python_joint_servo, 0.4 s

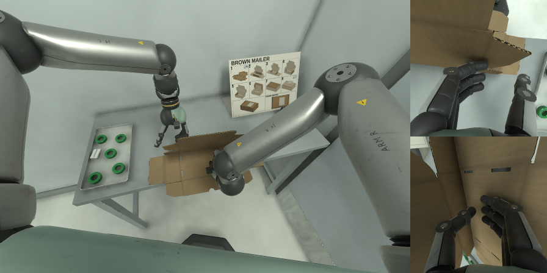R joints 97 3 -129 122 -62 -59 12, 476 4 27, 70 20 -69, -66 -20 -72, 9, tips 0 -14 145, 23 12 147, 0 12 147, -23 12 147. L joints 111 29 -121 96 -69 33 85, 492 159 121, -27 -11 -96, -35 94 0, 62, tips 0 85 141, 23 7 138, 0 5 136, -23 5 136. Torso joints 698. Base. Camera 127 9 619, 62 7 -78, 12 -99 0
right.servo_j([1.695, 0.049, -2.252, 2.134, -1.077, -1.030, 0.208])
right.gripper.move(0.009)
right.move_thumb(0.000, -0.014, 0.145)
right.move_index(0.023, 0.012, 0.147)
right.move_middle(0.000, 0.012, 0.147)
right.move_ring(-0.023, 0.012, 0.147)
left.servo_j([1.940, 0.513, -2.114, 1.675, -1.207, 0.578, 1.483])
left.gripper.move(0.062)
left.move_thumb(0.000, 0.085, 0.141)
left.move_index(0.023, 0.007, 0.138)
left.move_middle(0.000, 0.005, 0.136)
left.move_ring(-0.023, 0.005, 0.136)
torso.move(0.698)
base.move(0.000, 0.000, 0.000)

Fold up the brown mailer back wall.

right.servo_j([1.674, 0.041, -2.286, 2.114, -1.032, -1.068, 0.179])
right.gripper.move(0.020)
right.move_index(0.023, 0.021, 0.149)
right.move_middle(0.000, 0.024, 0.150)
right.move_ring(-0.023, 0.027, 0.151)
left.servo_j([1.959, 0.642, -2.101, 1.575, -1.234, 0.632, 1.522])
left.move_index(0.023, 0.005, 0.133)
torso.move(0.696)
